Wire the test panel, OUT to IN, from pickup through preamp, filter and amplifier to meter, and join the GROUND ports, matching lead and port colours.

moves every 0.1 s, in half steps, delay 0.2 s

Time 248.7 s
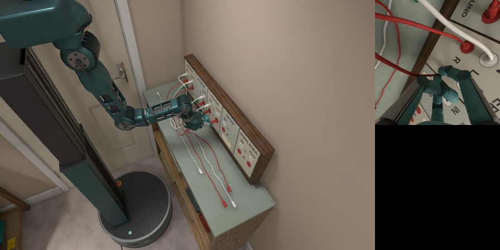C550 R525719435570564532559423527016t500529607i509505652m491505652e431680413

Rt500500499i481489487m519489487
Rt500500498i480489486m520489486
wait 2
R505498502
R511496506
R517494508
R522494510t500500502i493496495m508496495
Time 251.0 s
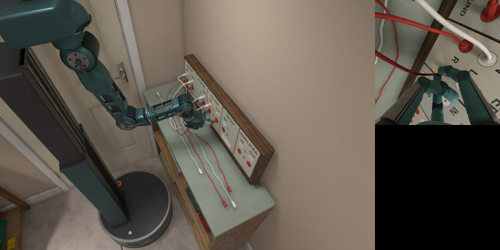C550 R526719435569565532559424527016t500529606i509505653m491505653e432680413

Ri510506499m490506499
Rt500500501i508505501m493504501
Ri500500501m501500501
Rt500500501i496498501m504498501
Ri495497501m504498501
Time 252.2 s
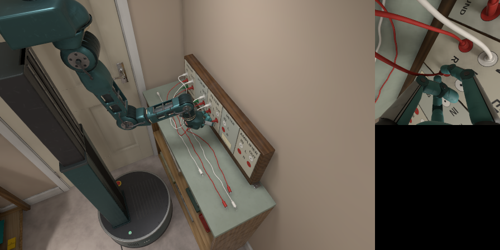C550 R527719435570564532559423527025t500530606i514508653m486508652e433680413

R472462467500516500500
R469470446500532500500
R476490432500546500500
R483508429500554500500
R486526430500558500500
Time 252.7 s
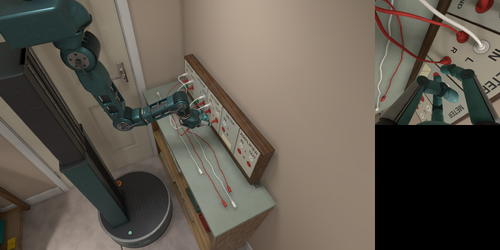C550 R522712429573564524561424520024t500530606i514508653m486508652e428681412

R487536431499560498500
R486546434500560500500
R485546437500560500500
R485548437500560500500
R486548436500560500500
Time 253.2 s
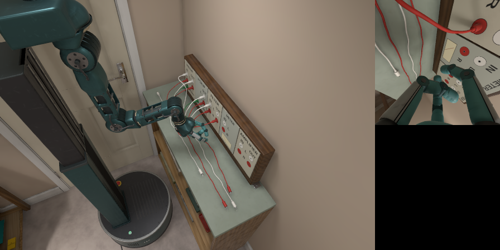C550 R518719410575564486563423488024t500529606i514508653m486508652e421682411

R488548435500560500500
R487550438500558500500
R489552441500554500500
R490554449500546500500
R494550468500530500500
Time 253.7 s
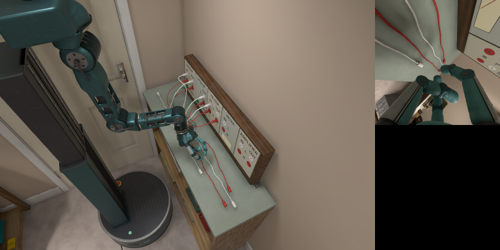C550 R514731392558564449548423457024t500530606i514508653m486508652e423681411

R497544484500514500500
R498526496
hold
hold
R500500500
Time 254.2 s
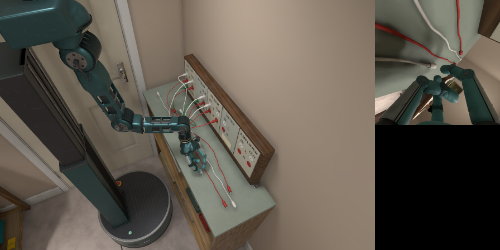C550 R512743384544564437537423448024t500530606i514508653m486508652e428681411

hold
hold
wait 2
R500514500500496500500
R499530498497492499500
R499536498497492499500
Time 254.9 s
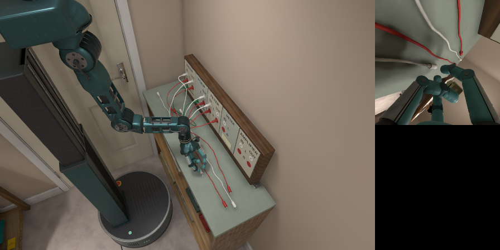C550 R512743384545564437537423448024t500530606i514508653m486508652e428681411

R500532500
R500524500
R500518500
R498518501
Rm502499500
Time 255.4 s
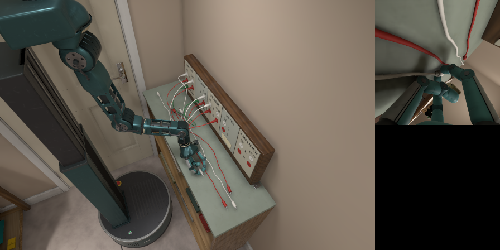C550 R512749384548562438538422451025t500530606i514508652m486508653e428681411

Ri500500501
Rm503498500
Ri490494498m511494498
Ri481489488m519489489
hold
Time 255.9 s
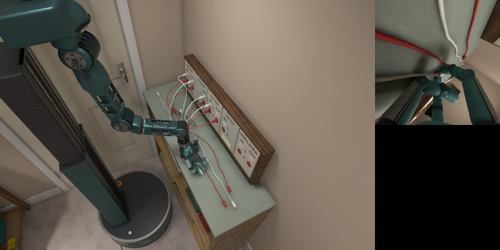C550 R512749384549561438537421451025t500530606i514508652m485508653e428681411

hold
hold
hold
hold
hold
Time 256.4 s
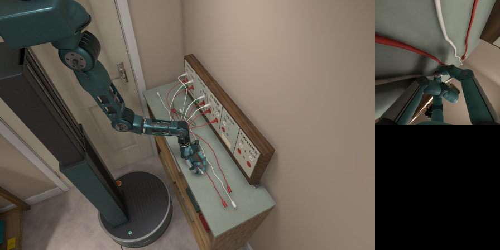C550 R513749384549561438537421451021t500530606i511507651m487507652e429681411

Rt500500499
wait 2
Rt500500501
hold
R494516501
R494512501
R494508501
R494504501
R494498501t500500499
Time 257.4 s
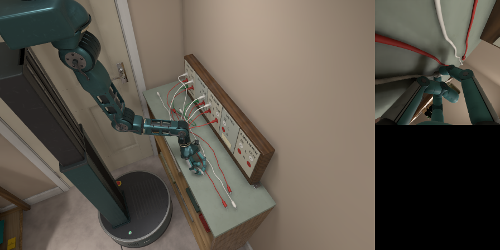C550 R513749384549562438538421451021t500529607i511506651m487507652e429681411

R494488501501500502500
R496480500
R500482500
hold
hold
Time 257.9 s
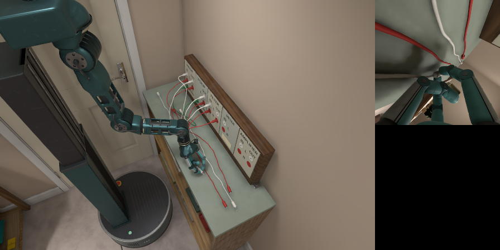C550 R512746384548563439539422450021t500530606i511506650m487507652e427681411

R500502500
hold
hold
R499482494497500497500
R502460486492498493500
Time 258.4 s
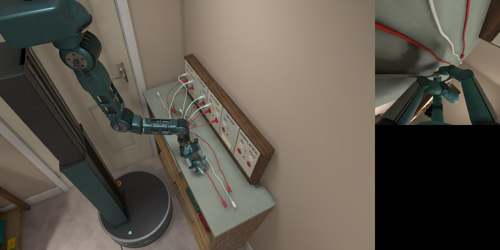C550 R512746384548563439539422450021t500529606i511506650m487507652e427681411

R505434476486498489500
R507416466481500487500
R513406450479500483500
R519404435479498483500
R528408417482498484500
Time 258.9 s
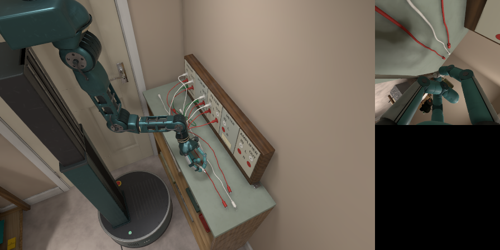C550 R514729377554550432531413461021t500530606i511506650m487507652e422681411

R536416405483498486500
R542420398483498488500
R541422396483498488500
R541420396485498487500
R538422395485498487500
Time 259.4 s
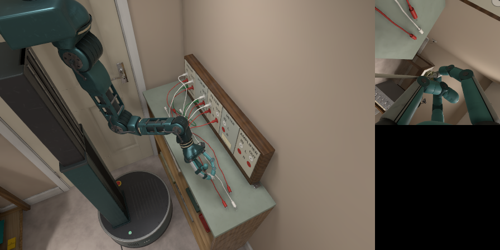C550 R523706353561532428520405475021t500529606i510506650m487507652e429681407

R541420396485498487500
R539422397484498490500
R540418399483498488500
R537416402485498487500
R534406410485498487500
